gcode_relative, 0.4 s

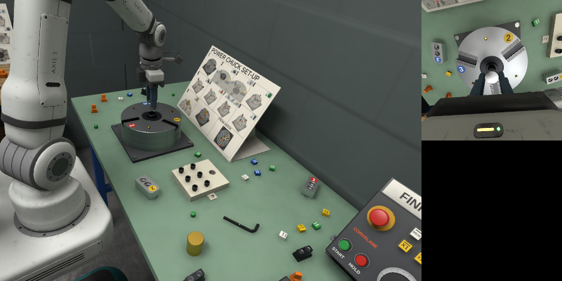R 435 209 1012, 0 0 -100, -18 -98 0, 31. Base. Camera 29 -556 1474, 55 60 -58, 79 -61 12

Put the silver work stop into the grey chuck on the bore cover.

G91 G1 X-0.3 Y-0.6 Z-3.4 A0.0 B0.0 C0.0 S0.0
